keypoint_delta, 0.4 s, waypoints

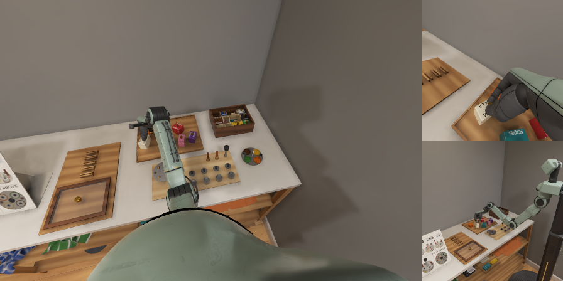R -360 663 554, -31 94 -16, -48 0 88, 0, tips 19 43 148, 22 69 150, 8 53 79, -13 45 75. Base. Head -19 52. Camera 785, 0 78 62, 100 0 0

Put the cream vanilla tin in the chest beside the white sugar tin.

R550430523495500506499501508t502518494i503483494m500500500r500500500 B500500500
